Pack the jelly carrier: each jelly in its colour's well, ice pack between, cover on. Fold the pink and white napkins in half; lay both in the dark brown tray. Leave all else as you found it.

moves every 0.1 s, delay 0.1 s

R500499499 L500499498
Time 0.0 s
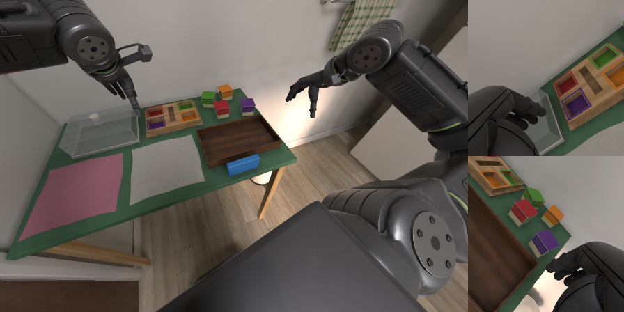C551 R548568354500600500450500586081t513490603i518589604m503590605r489590602l476588586e611556289 L432557342500600500550500413081t513510603i518411604m503410605r489410602l476412586e405507256 E469551

R500498499 L500498498
R499494498e500494501 L500494499e501495501
R499488498e500489500 L499489499e500490501
R499482498e500482500 L499482499e500483501
R500476498e500477500 L499476498e500478501
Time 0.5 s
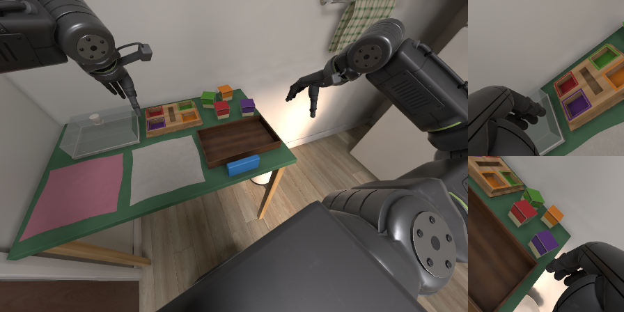C551 R548567354500600500450500586081t513490603i518589604m503590605r489590602l476588586e611556289 L432557342500600500550500413081t513510603i518411604m503410605r489410602l476412586e405507256 E469551

R500470499e499473502 L500470498e501474500
R500466499e499471503 L500466498e501472500
R500467499e499471503 L500468498e501472500
R500469498e499472502 L499470499e501473501
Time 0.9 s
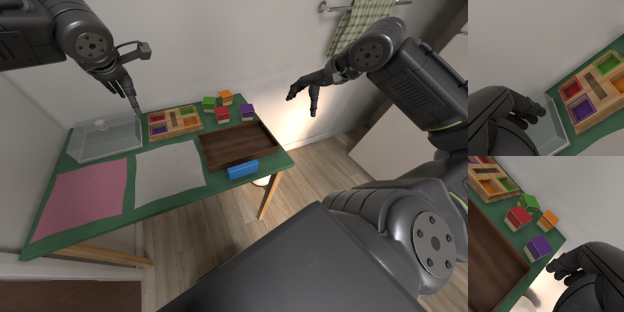C551 R548567354500600500450500586081t513490603i518589604m503590605r489590602l476588586e611556289 L432556342500600500550500413081t513510603i518411604m503410605r489410602l476412586e405507256 E469551

R500471498e500472501 L499472499e501473501
R499473498e500473500 L499473499e500474501
R499473499e500473501 L500472498e500473501
R500472499e500472501 L500471498e500473501
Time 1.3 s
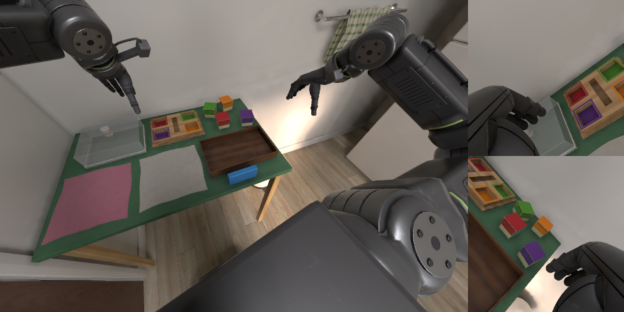C551 R548566354500600500450500586081t513490603i518589604m503590605r489590602l476588586e611555289 L432555342500600500550500413081t513510603i518411604m503410605r489410602l476412586e405507256 E469551

R500471499e500472500 L500472498e500473501
R500471498e500471500 L500471498e501472501
R499472498e500472500 L499473498e500473501
R499471498e500472500 L499472498e501472501
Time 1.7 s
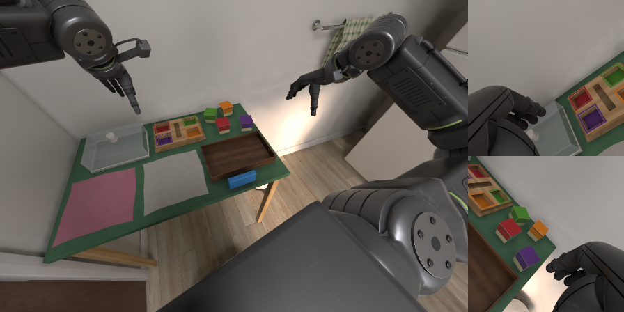C551 R548566354500600500450500586081t513490603i518589604m503590605r489590602l476588586e610556289 L432555342500600500550500413081t513510603i518411604m503410605r489410602l476412586e405507256 E469551

R500471498e500472501 L499472498e501473501
R500472498e500473501 L500472499e501474501
R500473499e500474501 L500473499e501475501
R500473499e500474501 L500473498e500475501
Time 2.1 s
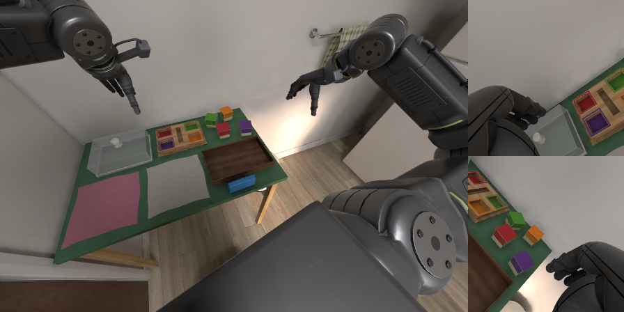C551 R548566353500600500450500586081t513490603i518589604m503590605r489590602l476588586e611555289 L432555342500600500550500413081t513510603i518411604m503410605r489410602l476412586e405507255 E469551

R499474499e500474501 L500474498e500474501
R499472498e500473501 L499472498e500473501
R499472498e500472500 L499472498e500473501
R500471498e500472500 L499472498e500473501
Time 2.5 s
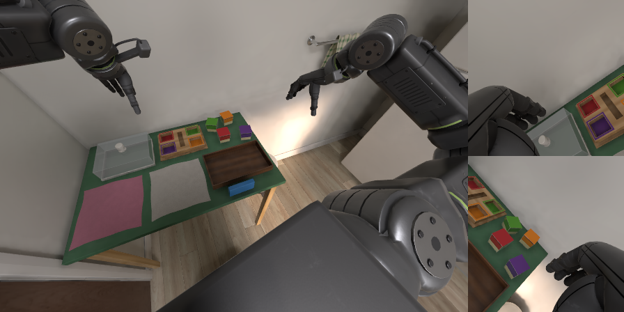C551 R548566354500600500450500586081t513490603i518589604m503590605r489590602l476588586e610556289 L432555342500600500550500413081t513510603i518411604m503410605r489410602l476412586e405507255 E469551

R500473498e500472500 L500474498e500473501
R500477498e501473498 L500477498e500474502
R499483498e501478498 L500483499e500480502
R499490498
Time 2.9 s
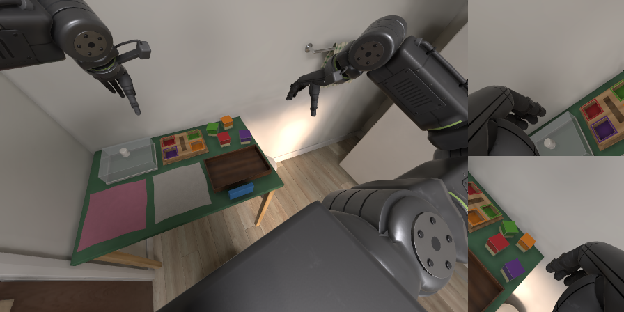C551 R548567354500600500450500586081t513490603i518589604m503590605r489590602l476588586e611556289 L432556342500600500550500413081t513510603i518411604m503410605r489410602l476412586e405507256 E469551

L500495498
hold
hold
hold
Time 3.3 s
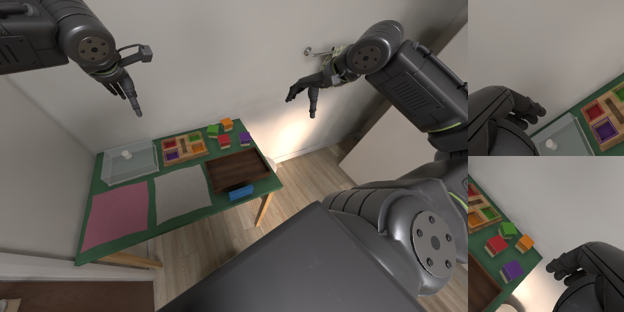C551 R548568353500600500450500586081t513490603i518589604m503590605r489590602l476588586e611556288 L432557342500600500550500413081t513510603i518411604m503410605r489410602l476412586e405508256 E469551

R500498498 L502501499500502500500
L507505502499507500500e498510507
L514512505498513500500e496519512
L520519509497519499500e494530517
L525524511497524498500e493541521
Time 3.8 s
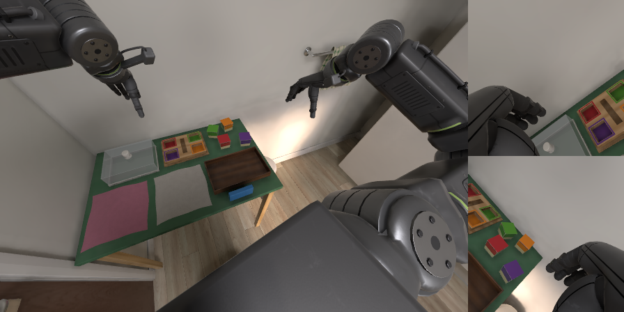C551 R548568353500600500450500586081t513490603i518589604m503590605r489590602l476588586e611556288 L434559343500600498545499410081t513510603i518411604m503410605r489410602l476412586e404510257 E469551

L528529513498529498500e492552523
L529532514499533497500e492563523
L525535515501534496500e493573521
L519539516504534495500e495581516
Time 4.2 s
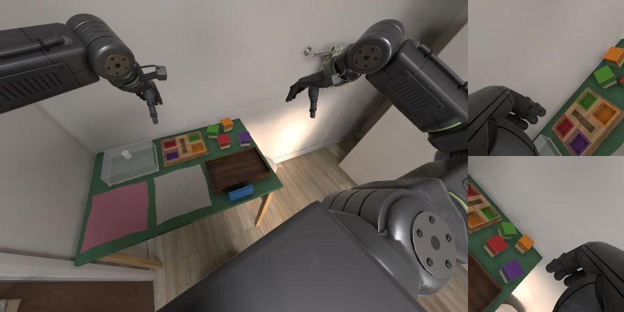C551 R548568353500600500450500586081t513490603i518589604m503590605r489590602l476588586e611556288 L443568347500600495516495401081t513510603i518411604m503410605r489410602l476412586e402525264 E469551

L509544515506532495500e499589511
L497550514508528495500e502595502
L483559511509524496500e507597495
L471569506508519497500e511596484
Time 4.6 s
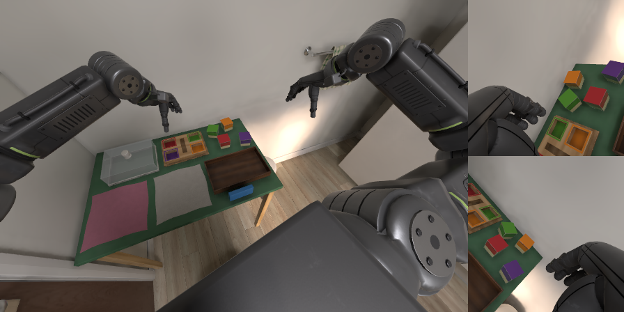C551 R548567353500600500450500586081t513490603i518589604m503590605r489590602l476588586e611555288 L448581353504600499479500402081t513510603i518411604m503410605r489410602l476412586e401551268 E469551

L461580498507514499500e515592477
L455590489505510501500e519586470
L453597479503507503500e522579465
L453600470500505504500e524569462
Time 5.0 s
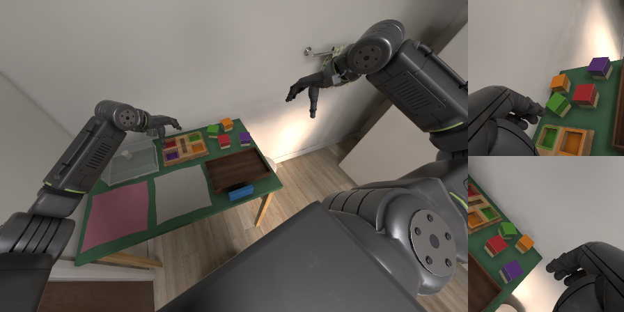C551 R548568353500600500450500586081t513490603i518589604m503590605r489590602l476588586e611555288 L438605355508600505461508408081t513510603i518411604m503410605r489410602l476412586e404582262 E469551

L456598462498504505500e524559461
L462591457497503505500e522548463
L469579457496502505500e519538467
L477563461496502504500e516528473
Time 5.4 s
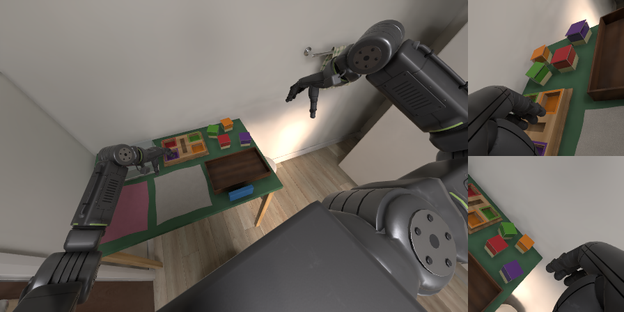C551 R548568353500600500450500586081t513490603i518589604m503590605r489590602l476588586e611555288 L423636345504600504456506410081t513510603i518411604m503410605r489410602l476412586e412603249 E469551

L485544470496501503500e512519482
L491526481
hold
hold
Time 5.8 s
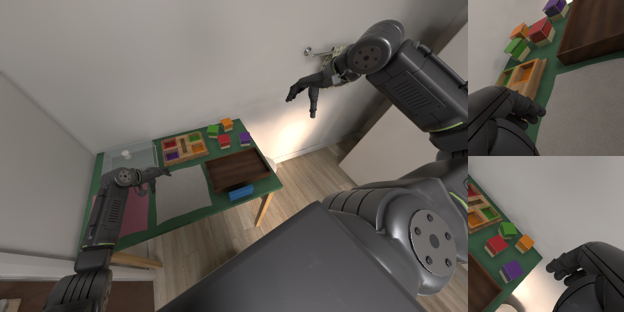C551 R548568354500600500450500586081t513490603i518589604m503590605r489590602l476588586e611555288 L417653335501600500454501411081t513510603i518411604m503410605r489410602l476412586e416610242 E469551

hold
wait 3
L500499498
L500498498
hold
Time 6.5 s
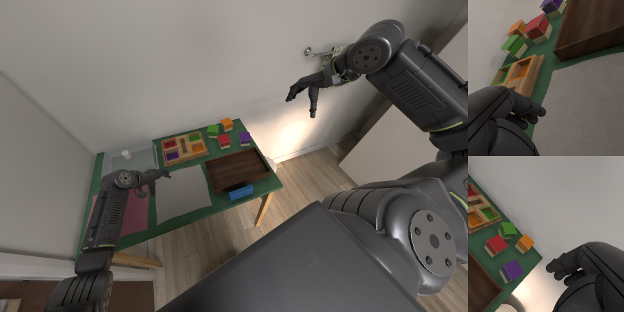C551 R548568354500600500450500586081t513490603i518589604m503590605r489590602l476588586e611555288 L416654334500600500455500411081t513510603i518411604m503410605r489410602l476412586e416611241 E469551

hold
hold
hold
B503501495
B507503486
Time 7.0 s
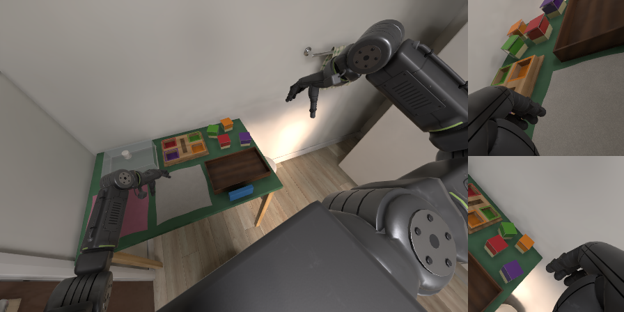C551 R548568354500600500450500586081t513490603i518589604m503590605r489590602l476588586e611555288 L416654334500600500455500411081t513510603i518411604m503410605r489410602l476412586e416611241 E469551

B513505475
B518507466
B523509457
B528511448
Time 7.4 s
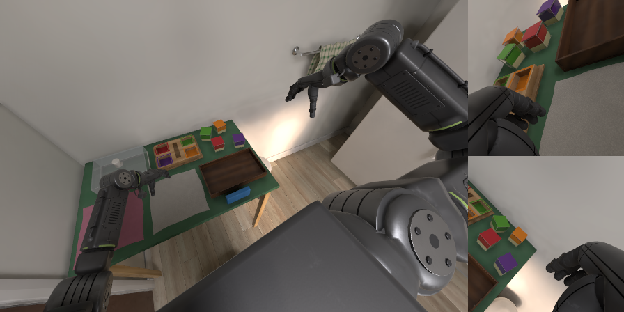C551 R548568354500600500450500586081t513490603i518589604m503590605r489590602l476588586e610555290 L416654334500600500455500411081t513510603i518411604m503410605r489410602l476412586e416611240 E469551

B532512440
B535512434
B537513429
B540514425
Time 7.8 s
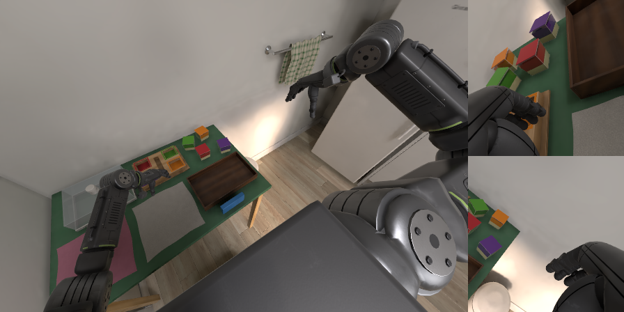C551 R548568354500600500450500586081t513490603i518589604m503590605r489590602l476588586e611555290 L416654334500600500455500411081t513510603i518411604m503410605r489410602l476412586e417611238 E469551

B542514422
B543514420
B543515420
B542515421
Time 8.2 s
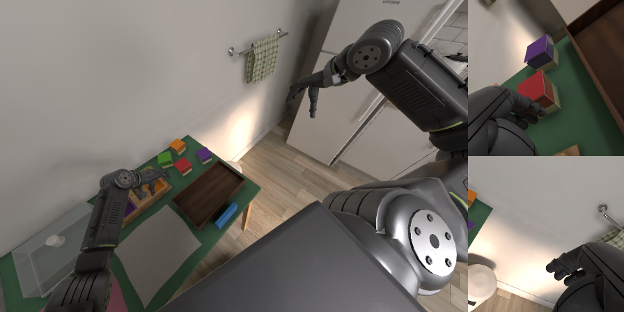C551 R548568354500600500450500586081t513490603i518589604m503590605r489590602l476588586e611555290 L416654334500600500454500411081t513510603i518411604m503410605r489410602l476412586e417611237 E469551

B540514423
B538513427
L501499498 B536513432
B533512438
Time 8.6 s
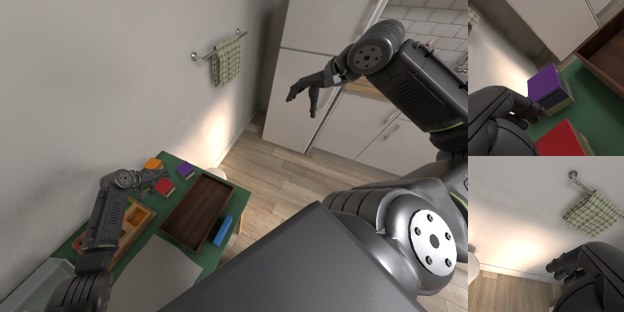C551 R548568353500600500450500586081t513490603i518589604m503590605r489590602l476588586e611555290 L416654334500600500454500411081t513510603i518411604m503410605r489410602l476412586e417611238 E469551

B529511445
B525509453
B520507462
B515506471
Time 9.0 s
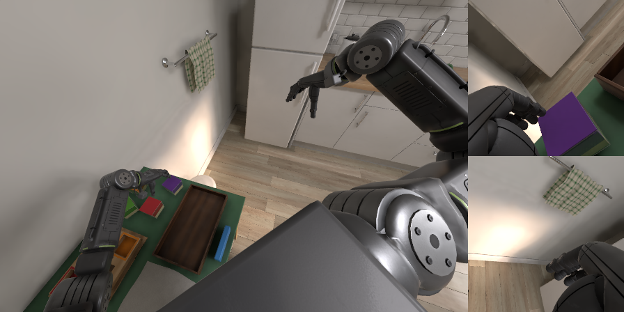C551 R549568353500600500450500586081t513490603i518589604m503590605r489590602l476588586e612555288 L417654333500600500454500411081t513510603i518411604m503410605r489410602l476412586e417611239 E469551

B510504481
hold
hold
hold
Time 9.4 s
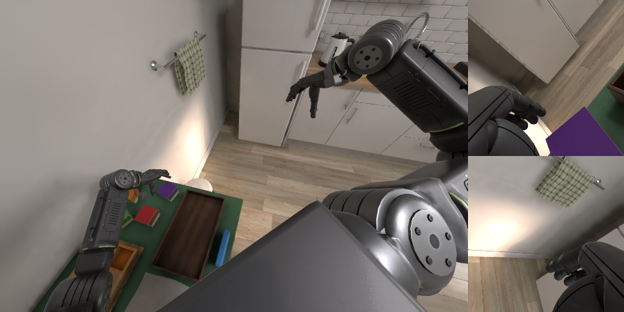C551 R549568353500600500450500586081t513490603i518589604m503590605r489590602l476588586e612556287 L417654333500600500454500411081t513510603i518411604m503410605r489410602l476412586e416611241 E469551

hold
hold
hold
E505500
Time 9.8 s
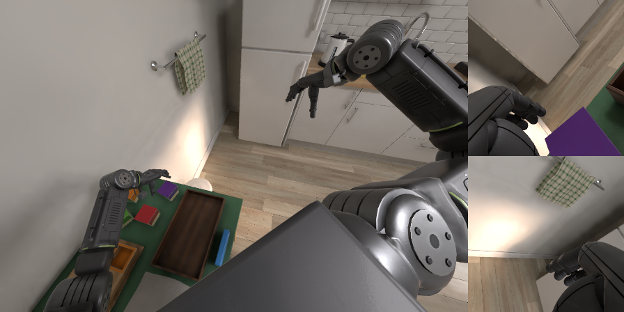C551 R548568354500600500450500586081t513490603i518589604m503590605r489590602l476588586e611555288 L416654334500600500455500411081t513510603i518411604m503410605r489410602l476412586e416611241 E469551

E526498
E557495
E586492
E600491
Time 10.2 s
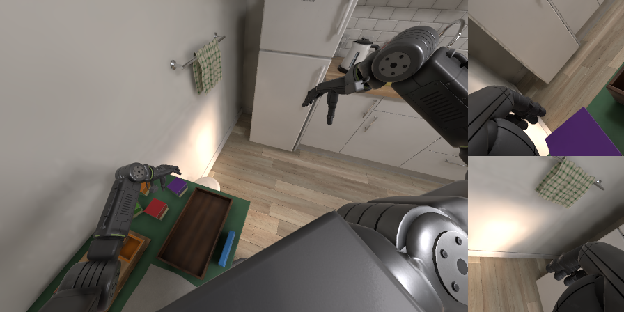C551 R565568345500600500462500593081t513490603i518589604m503590605r489590602l476588586e618556272 L431654344500600500443500418081t513510603i518411604m503410605r489410602l476412586e418611252 E477551

E593492
E565495
hold
hold
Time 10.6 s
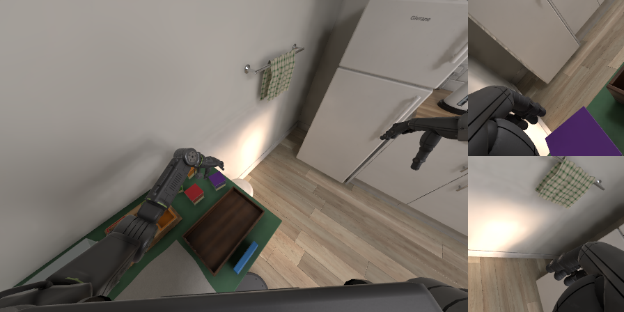C549 R601569313500600500498500600081t513490603i518589604m503590605r489590602l476588586e624556225 L476655359500600500417500444081t513510603i518411604m503410605r489410602l476412586e431612278 E498549

hold
hold
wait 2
L503509497500501500500t500499500i500501500m500501500r500501500l500501500e500499501
L507520495t500497501i500502501r500502500l500501501e500499502
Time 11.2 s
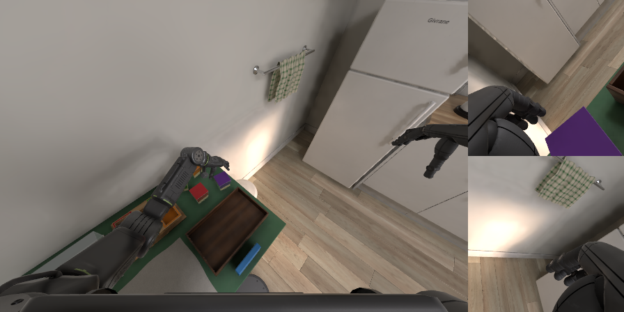C549 R603569309500600500501500600081t513490603i518589604m503590605r489590602l476588586e624556221 L480655359500600500416500446081t513510603i518411604m503410605r489410602l476412586e432612280 E500549

L507529495t500492502i500504501m500503500e503499501
L505532496501501500500t500494501i500505501r500502500l500501501e506500501
L502529498t500490500i500510500m500508500r500507500l500505503e508501501
L500523498t500489500i500512500m500512500r500512500l500508504
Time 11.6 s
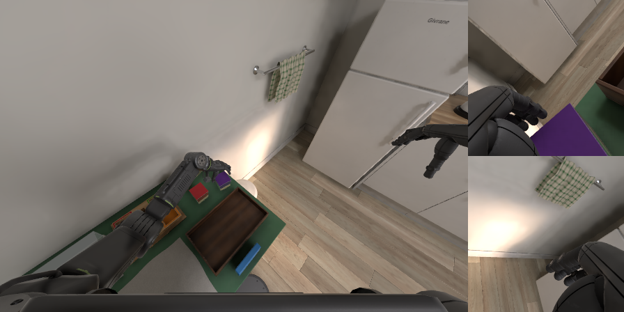C549 R603569310500600500501500600081t513490603i518589604m503590605r489590602l476588586e624556221 L482663358500600500415500447078t513504605i518415605m503413605r490412602l476413586e433612280 E500549

L499514499i500510500m500512500r500512500l501509504
L499507499t500501500i500505500m500506500r500505500l501509503
Li500499500m500505500r500505500l500504501
Lt500494500i500502500m500501500r499500500l500505501
